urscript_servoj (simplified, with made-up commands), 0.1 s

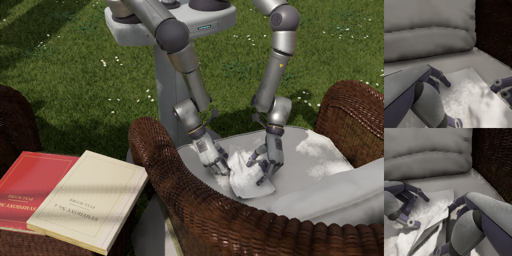R joints -7 105 85 5 -50 31, 488 17 402, 9 61 -79, 93 -34 -16, 44, tips 16 5 137, 27 95 138, 5 36 99, -11 31 88. L joints 14 100 75 -36 -31 28, 556 99 394, -7 -54 -84, -100 3 6, 44, tips 16 -6 136, 27 -96 138, 6 -36 99, -11 -31 88. Camera 1296 -434 1307, -73 29 -62, 37 93 -1
right: servoj([-0.1299, 1.8406, 1.4871, 0.0844, -0.8658, 0.5447])
right: rq_move(149)
right: set_thumb([0.016, 0.005, 0.137])
right: set_index([0.027, 0.095, 0.138])
right: set_middle([0.005, 0.036, 0.099])
right: set_ring([-0.011, 0.031, 0.088])
left: servoj([0.2429, 1.7411, 1.3141, -0.6315, -0.5396, 0.4826])
left: rq_move(149)
left: set_thumb([0.016, -0.006, 0.136])
left: set_index([0.027, -0.096, 0.138])
left: set_middle([0.006, -0.036, 0.099])
left: set_ring([-0.011, -0.031, 0.088])

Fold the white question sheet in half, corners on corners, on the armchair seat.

right: servoj([-0.1333, 1.8657, 1.4724, 0.0860, -0.9140, 0.5299])
right: rq_move(147)
right: set_index([0.027, 0.096, 0.138])
left: servoj([0.2433, 1.7429, 1.3127, -0.6306, -0.5423, 0.4807])
left: rq_move(150)
left: set_thumb([0.016, -0.007, 0.136])
left: set_index([0.026, -0.096, 0.138])
left: set_middle([0.005, -0.036, 0.098])
